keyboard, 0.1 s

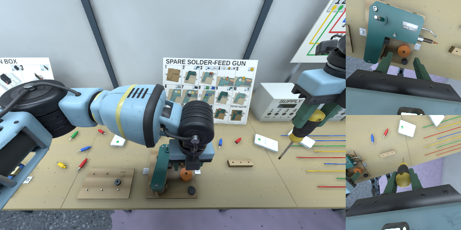R 314 222 202, 15 99 -3, 99 -15 -2, 31. L 45 407 176, -1 100 0, 100 1 4, 57. Base. Head 0 45. Camera 498, 0 71 71, 100 0 0

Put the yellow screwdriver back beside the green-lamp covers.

R> d25 f1 s2 i1 e7 l1 x31 L> d1 f1
